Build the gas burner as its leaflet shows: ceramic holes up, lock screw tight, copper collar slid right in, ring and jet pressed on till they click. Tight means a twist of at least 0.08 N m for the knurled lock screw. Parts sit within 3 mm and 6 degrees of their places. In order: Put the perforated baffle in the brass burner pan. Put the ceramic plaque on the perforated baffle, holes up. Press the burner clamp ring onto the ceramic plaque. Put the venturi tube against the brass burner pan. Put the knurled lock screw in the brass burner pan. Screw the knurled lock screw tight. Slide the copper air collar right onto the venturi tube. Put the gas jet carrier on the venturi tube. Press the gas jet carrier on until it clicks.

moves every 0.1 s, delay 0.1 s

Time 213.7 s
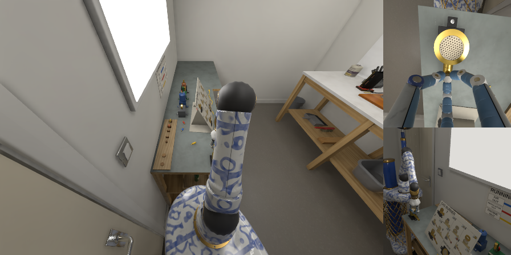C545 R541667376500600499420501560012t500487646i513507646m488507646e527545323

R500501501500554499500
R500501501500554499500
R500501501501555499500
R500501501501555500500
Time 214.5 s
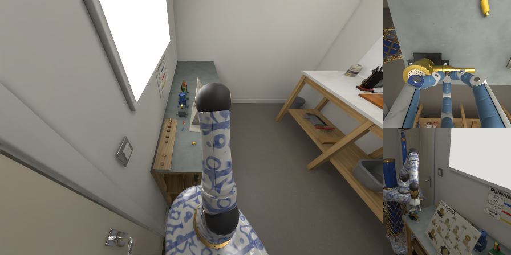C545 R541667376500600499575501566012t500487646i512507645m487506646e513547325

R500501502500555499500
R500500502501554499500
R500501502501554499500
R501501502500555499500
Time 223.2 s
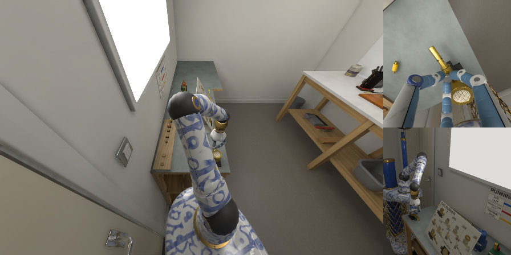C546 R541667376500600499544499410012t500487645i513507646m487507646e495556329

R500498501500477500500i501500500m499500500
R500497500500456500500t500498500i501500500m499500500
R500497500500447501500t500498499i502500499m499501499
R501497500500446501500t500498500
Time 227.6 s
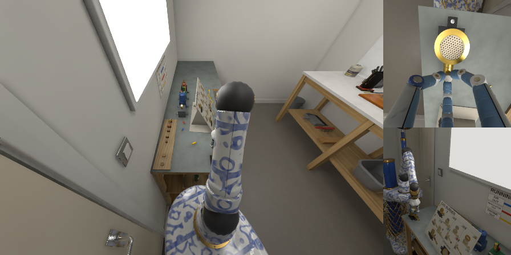C545 R541667376500600499421501561012t500488646i514507646m488507645e526545322

R501499500500554499500
R500499500501554499500
R500499500501553499500e483502502
R500499500500554500500
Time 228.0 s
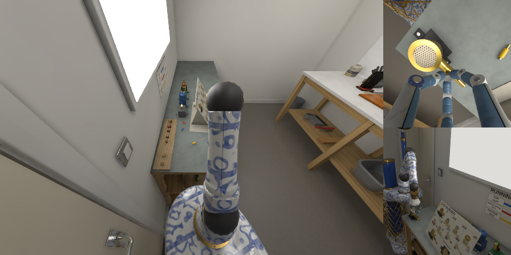C545 R541667376500600499491501600012t500487646i514507646m488507645e519546323

R500499500500554500500
R501499499500554499500
R500499499500554499500t500515492i479491488
R500499500500554499500
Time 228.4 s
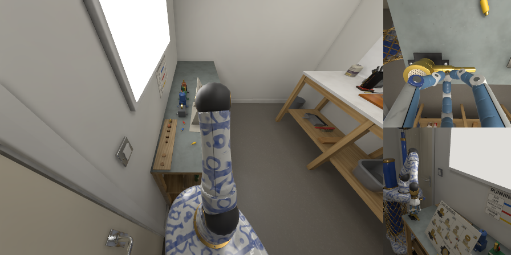C546 R541667375500600499575501566012t500487646i514507646m488506645e513547324

R500499500500553499500
R500499500500554499500
R500499500500554499500e479508504
R500499500500554499500
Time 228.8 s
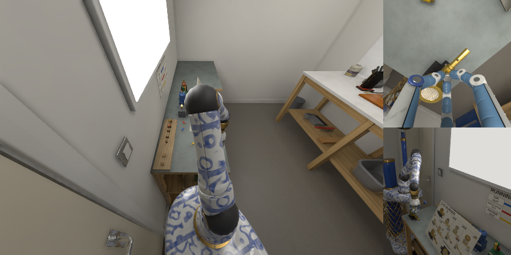C545 R541667376500600499600500499012t500487646i513507646m488506645e505550326

R500499500500554499500
R500499500500554499500
R500499500500553500500
R500499500500550500500
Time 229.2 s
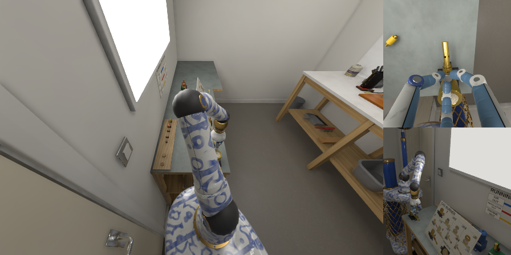C546 R540667376500600499567500426012t500487646i513507646m488506645e497554328

R500499500500531499500
hold
R500499499500501500500t500513494i482492490m516492491
Rt500510495i485494492m513494493
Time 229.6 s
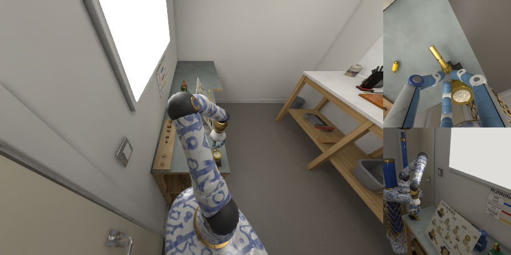C546 R540667376500600500544499410012t500487646i514507646m488507646e494556329

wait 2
R500499500t500505497i492497496m507497496
R500499500499497500500t500501500i499500500m500499500
R500498500499477500500t500499500i501500500m499500500
R500497500500456501500t500498500i501500500m499501500
R501497500500448501500t500498499i502500499m499502499
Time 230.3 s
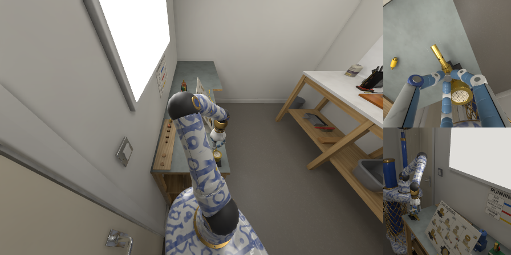C546 R540667376500600499565499424016t500485647i515509647m486507646e498554328

R501498500500447501500t500497499i502501499m499502499
R500499501500446501500t500497500m498502500e516492496
R500499500500446501500
R500499500500447501500t500498501
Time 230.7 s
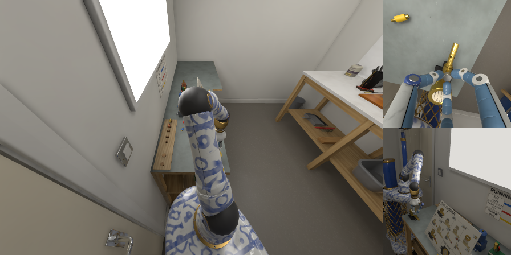C545 R540666376500600499600500497020t500482646i517509646m484509646e505550326

R501499500500447501500
R501500500500446501500
R500500500500446501500t500499500m499501501
R500500500500446501500
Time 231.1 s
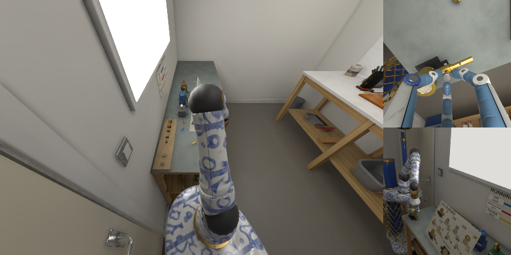C545 R541666376500600499562501578022t500481647i517509646m484510646e513547324

R500499500500447501500
R500499500500447501500
R500500500500447500500
R500500500500446500500
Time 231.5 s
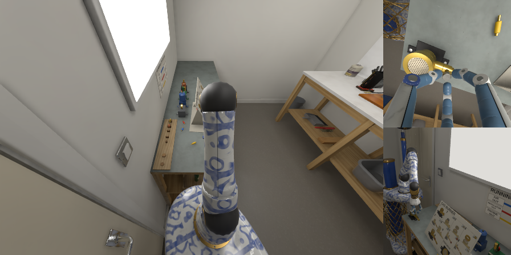C545 R541666376500600499484501599023t500480647i517509646m483510647e520545323

R500500500500446501500
R501500500500447501500
R501500500500446501500
R500500500500446501500
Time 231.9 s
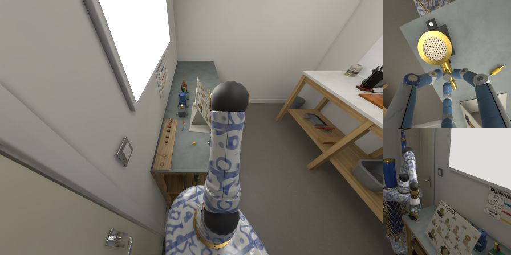C545 R541666376500600499423500563023t500480647i517509646m483510647e526545322

R500500500500447500500
R500500500500447500500e509500499
R500501500500446501500
R500502500500446501500
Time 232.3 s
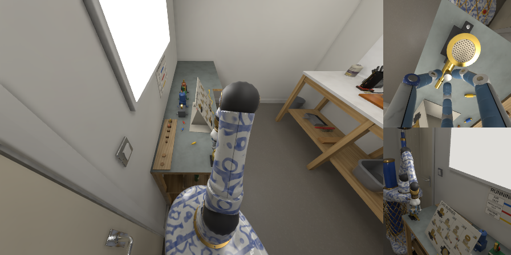C545 R541666376500600499403500475023t500480647i517509646m483510647e532545321

R500502500500450500500t500503500i498500501m503498500
R500501500500470500500t500505500i496498501m505497500
R500501500500490500500t500505500i496498500
Rt500505500i495497500m505497500
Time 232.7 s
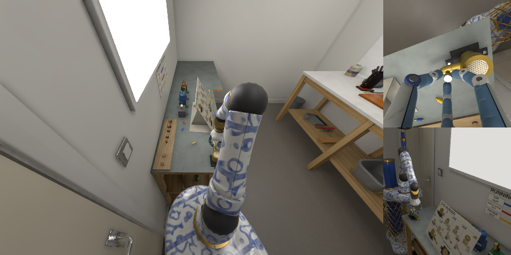C545 R541667376500600499426500433016t500484647i515509647m486508647e535545321

Rt500505500i499499499m501499499
Rt500501500i497498499m502498499
Rt500506496i490494494m510494494
R500500500t500512493i482490490m518490490
Rt500516491i478488486m522488486
Rt500515492m521488487
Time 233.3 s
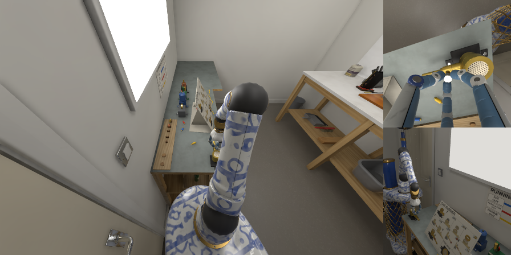C545 R541667376500600499426500433012t500487646i513508647m488507646e535545321

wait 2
R500499500500522500500
R500499500500544500500
R500499500500551499500
R500499500500552499500
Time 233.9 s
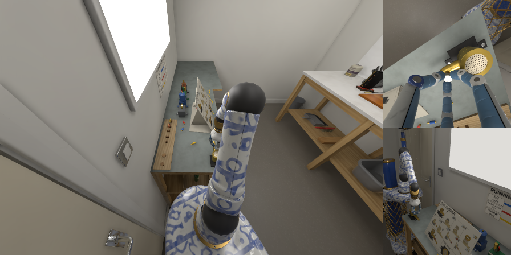C545 R541667376500600499402500480012t500487646i514507647m489507646e531545321

R500499500500552499500
R500499500500551500500
R500499500500551500500
R499499500500551499500
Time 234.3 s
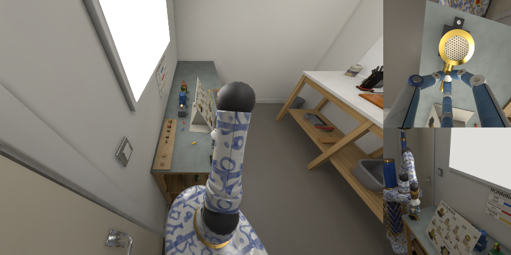C545 R541667376500600499412500548012t500487646i514507647m489507646e526545322

R499499500500551499500
R499499500500552499500e483502503
R499499500500551499500
R499499500500551499500
